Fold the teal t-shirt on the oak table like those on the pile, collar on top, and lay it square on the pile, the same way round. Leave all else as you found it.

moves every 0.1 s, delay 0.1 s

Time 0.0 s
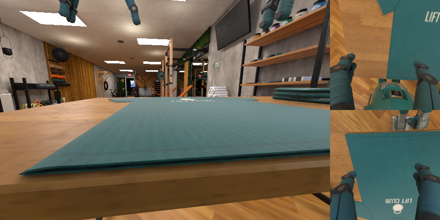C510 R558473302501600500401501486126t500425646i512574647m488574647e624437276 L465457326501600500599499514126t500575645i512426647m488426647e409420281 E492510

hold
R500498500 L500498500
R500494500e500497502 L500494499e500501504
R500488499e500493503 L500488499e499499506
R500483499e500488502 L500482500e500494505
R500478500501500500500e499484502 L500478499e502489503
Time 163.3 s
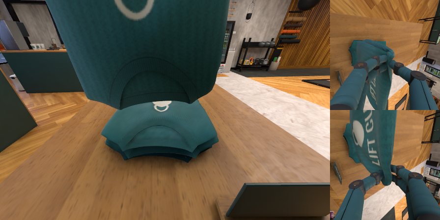C530 R513446304500581559500441581003t500492644i512514647m488513647e585420272 L463444304500581559500441581001t500516645i512498646m488498646e393419254 E500530

R502503497499500500500e504496496 L502502497499500500500
R503504496e504493493 L503502496
R503504495499500500500e505495494 L503503496499500500500
R503504494499500500500e505495494 L504503495499500500500
R504506495498500500500e506496494 L504505495498500500500
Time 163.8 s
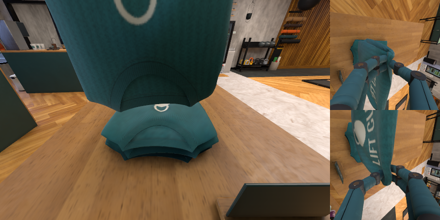C530 R514448302500582558500442582003t500492644i512514647m488513647e586418270 L464445302499582558500442582001t500516645i512498646m488498646e394419255 E500530

R504506495498499500500e506496494 L504504494498500500500
R504505493498499500500e505496494 L504503494
R505507493e505500497 L505505493498500500500
R504505493498500500500e505500497 L505504493498500499500
R505507493 L505505493498500499500
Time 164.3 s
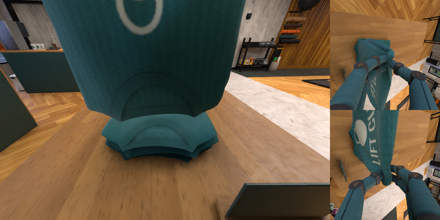C530 R517451299500583555499445583003t500492644i512514647m488512647e590417267 L466448298500584555500445584001t500516645i512498646m488498646e395419256 E500530

R505508493498500500500 L504506494498500500500
R505507493498500500500 L505505493498500500500
R505507493497500500500 L505505493498500500500
R505507493 L505505493498500500500
R505507493498500500500 L505505493498500500500
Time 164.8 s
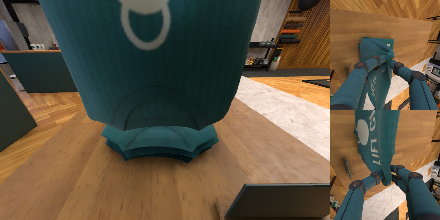C530 R519456295500586552500448586004t500492645i512514647m488512647e593418266 L469451295500586552500448586001t500516645i512498646m488498646e397418256 E500530

R505506493498500500500 L505504493498500500500
R504506494498500500500 L504504494498500500500
R504506494498500500500 L504504494
R504506494 L504504495498500500500
R504505495499500500500 L504503495
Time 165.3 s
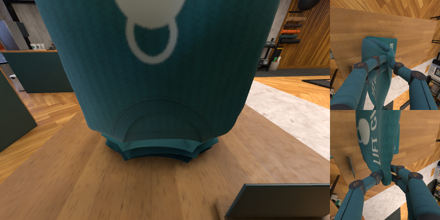C530 R522459291500587549500451587004t500492645i512514647m488512647e595420266 L471454291500587549500451587001t500516645i512498646m488498646e399418258 E500530

R503504496498500500500 L503503496499500499500
R503503496 L503503496499500499500
R502503496 L502502497
L501501498
hold
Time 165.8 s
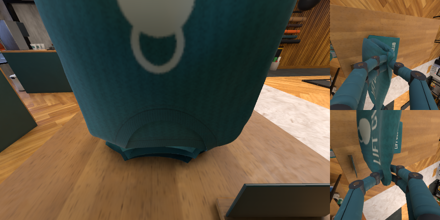C530 R523461289500588547500453588004t500492645i512514647m488512647e597420265 L473455289500588547500453588001t500516644i512498646m488498646e400418258 E500530

hold
hold
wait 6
R499504501499500500500 L499504500499500500500
R498508501 L498508501
R498509502499500500500 L498510502498500500500
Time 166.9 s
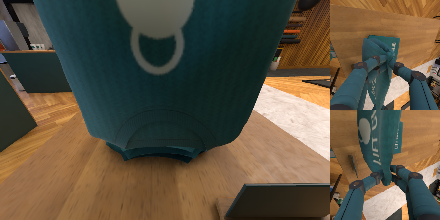C530 R523462289500588547500453588004t500492645i512514647m488512647e597421265 L473456289500588547500453588001t500516644i512498646m488498646e399418259 E500530

R498509503498500500500 L498509502
R498510503 L498510503499500500500
R498510503499499499500 L498510504498500500500
R498510504498499499500 L497510505
R498509505498500500500 L498510505498500500500
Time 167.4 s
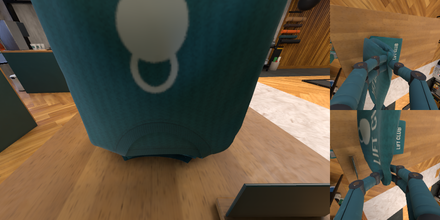C530 R522467290500589545500455589004t500492645i512514647m488512647e596423268 L471461290500590544500456590001t500516644i512498646m488498646e398421260 E500530

R499509506498500501500 L498510506
R499509507498500500500 L499509507498500500500
R499508509498500500500 L499508509498500500500
R499508510498500500500 L499508511498499500500
R500507512498500500500 L500508513498499500500
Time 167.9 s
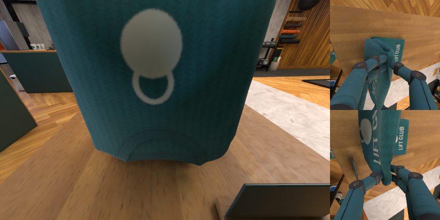C530 R521473294500591541500459591004t500492645i512513647m488512647e595426270 L471466294500591541500459591001t500516644i512498646m488498646e397424262 E500530

R500506513498500500500 L500507514498500500500
R501507514498500500500 L500507515498500500500
R500507515498500500500 L500507516498500500500
R500507517498500500500 L500508517498500500500
R501507517498500500500 L500509518498500500500
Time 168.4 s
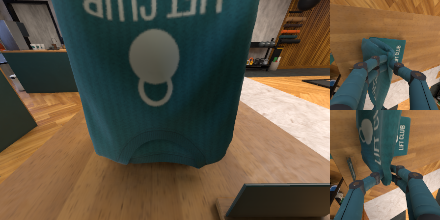C530 R521477301500593537500463593004t500492645i512513647m488512647e595430273 L471471302500593537500463593001t500516644i512498646m488498646e399428265 E500530

R501508516498499501500 L500509517498500500500
R500509515498499501500 L501509516498500500500
R500510516498500500500 L501510516498500500500e504504506
R500510516498500500500e496504504 L500510517498500500500e504504505
R500511516498500500500 L500511517
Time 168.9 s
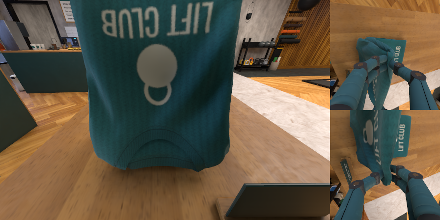C530 R521481310500594533500467594004t500492645i512513647m488512647e594434276 L471475311500595533500467595001t500516644i512498646m488498646e401431269 E500530

R500508516499500500500 L500510517499500500500
R501513516498500500500 L500514517498500500500
R501511518498500500500 L500512518498500500500
R501511518498500500500 L500512518498500500500
R500511517498500500500 L500513517
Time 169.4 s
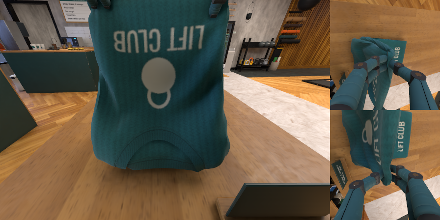C530 R522488319500596530500470596004t500492645i512513647m488512647e592438278 L471482321500596529500471596001t500516644i512497646m488498646e404435273 E500530

R500512516498500500500 L501513517499500500500
R500512516 L500513517498500500500
R501512517499499500500 L500513517498500500500
R501512517498499501500 L500512517498500500500
R500512517498500501500 L501513517
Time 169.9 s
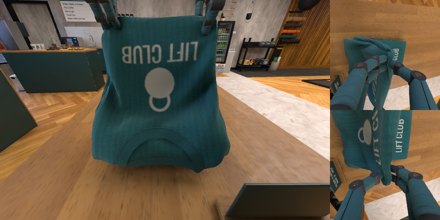C530 R522494328500596526500474597004t500492645i512513647m488512647e589443281 L471489331500597525500475597001t500516644i512497646m488498646e408440277 E500530

R500512517498500500500 L501513517499500500500
R501512516 L500513517499500500500
R501513516499500500500 L500514517498500500500
R501512516499500500500 L501514516
R500513516498500500500e491505505 L501514516499500500500
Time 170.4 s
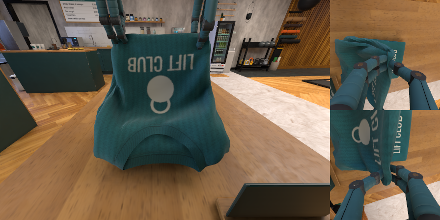C530 R522501337500597523500477597004t500492645i512513647m488512647e585448284 L471496340500598522500478598001t500516644i512497646m488498646e413445281 E500530

R500514515 L500515515
R500514515 L500516515
R501513515 L500514515
R501515514 L501516514
R501516514 L500517513
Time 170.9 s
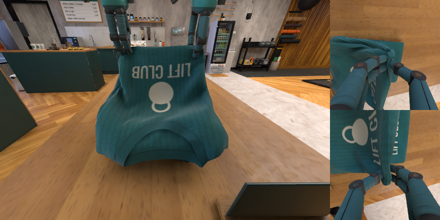C530 R522509346500598521500479598004t500492645i512513647m488512647e580452286 L472504349500598521500479598001t500516644i512497646m488498646e419450284 E500530

R500516514 L500517513
R500516513 L500516513
R500515512 L501516513
R501514512 L500515512
R501514511 L500515511
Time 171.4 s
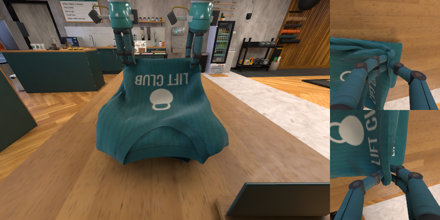C530 R523517353500598521500479598004t500492645i512513647m488512647e576457288 L472513356500598521500479598001t500516644i512497646m488498646e424456287 E500530

R500513511 L501514511
R500512510501500500500 L500513510
R500512510 L500513509
R500512509501500500500 L500513509501500500500
R500511508 L500512508
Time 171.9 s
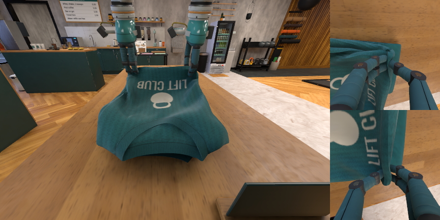C530 R523525359500598521500479598004t500492645i512513647m488512647e571462289 L472521362500598521500479598001t500516644i512497646m488498646e430461288 E500530

R501510508502500500500 L500511508502500500500
R500510508 L500510508
R500509507 L500510507
R500509507501500500500 L501509506501500500500
R501508506 L500508506
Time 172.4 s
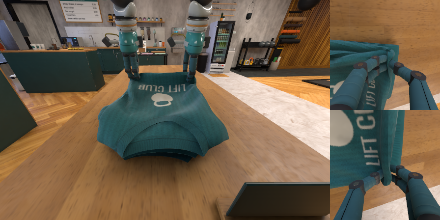C530 R523530363500597523500477597004t500492645i512513647m488512647e567466290 L472527367500597523500477597001t500516644i512497646m488498646e434465289 E500530

R501507505 L500508505
R500506505501500501500 L501507504
R499504503 L500505503
L500502501501500500500
R500500500
